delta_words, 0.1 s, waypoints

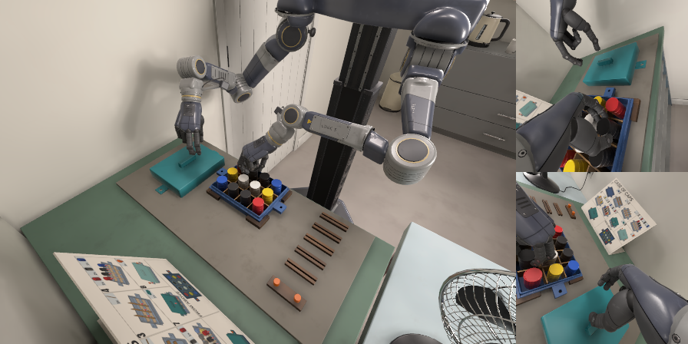R -186 505 644, 0 100 0, -5 0 -100, 52, tips 15 13 124, 24 80 125, 6 80 126, -10 40 66, -21 39 60. L -5 576 610, -3 100 -1, 99 3 11, 27, tips 15 -25 124, 24 -67 125, 6 -67 126, -10 -43 56, -22 -42 51. Base. Camera 656, 1 70 72, 100 -2 0

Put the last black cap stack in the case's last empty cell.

R right 0t499499500i500500500m500500500r500500500l500500500 L down 5 close 14t501484496i499506499m500507498r500500500l500500500 B500500500
